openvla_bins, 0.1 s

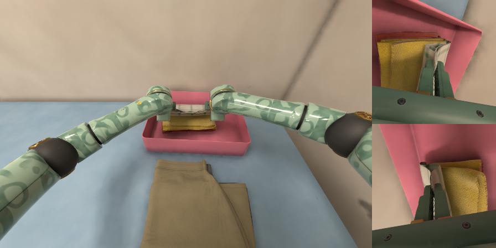R 117 -64 674, 1 3 100, 2 100 -3, 4. L -86 -61 679, -2 4 100, 0 -100 4, 5. Base. Head 0 45. Camera 546, 0 -71 -71

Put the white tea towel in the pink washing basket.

128 136 128 122 128 128 0 128 136 128 122 128 128 1 128 128 128 128 128
